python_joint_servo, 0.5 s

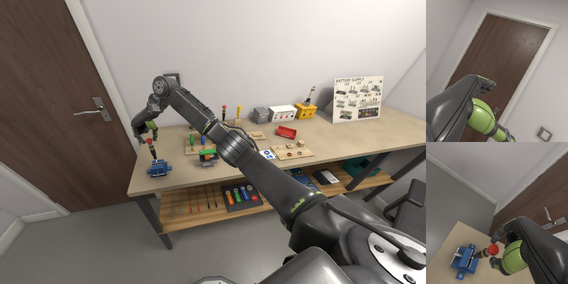R joints 77 3 -39 53 67 -86 -33, 611 14 1039, 1 1 -100, 34 94 1, 13, tips 9 26 124, 23 64 126, 7 45 66, -10 41 60, -22 41 54. L joints 42 72 10 142 49 -69 113, 413 274 1334, 78 -61 -16, -62 -68 -40, 96, tips 15 12 123, 21 -106 124, 4 -106 125, -13 -107 122, -28 -104 102. Torso joints 408. Base. Head -25 39. Camera 101 -33 1388, 70 -32 -63, -42 -91 0
right.servo_j([1.352, 0.050, -0.689, 0.918, 1.167, -1.506, -0.577])
right.gripper.move(0.013)
right.move_thumb(0.009, 0.026, 0.124)
right.move_index(0.023, 0.064, 0.126)
right.move_middle(0.007, 0.045, 0.066)
right.move_ring(-0.010, 0.041, 0.060)
right.move_little(-0.022, 0.041, 0.054)
left.servo_j([0.725, 1.255, 0.176, 2.473, 0.848, -1.205, 1.967])
left.gripper.move(0.096)
left.move_thumb(0.015, 0.012, 0.123)
left.move_index(0.021, -0.106, 0.124)
left.move_middle(0.004, -0.106, 0.125)
left.move_ring(-0.013, -0.107, 0.122)
left.move_little(-0.028, -0.104, 0.102)
torso.move(0.408)
base.move(0.000, 0.000, 0.000)
head.move(-0.429, 0.682)

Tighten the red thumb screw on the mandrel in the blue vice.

right.gripper.move(0.000)
right.move_thumb(0.015, 0.050, 0.121)
right.move_index(0.021, 0.040, 0.120)
right.move_middle(0.007, 0.045, 0.068)
right.move_ring(-0.010, 0.041, 0.062)
right.move_little(-0.022, 0.041, 0.055)
left.servo_j([0.725, 1.255, 0.175, 2.473, 0.848, -1.205, 1.968])
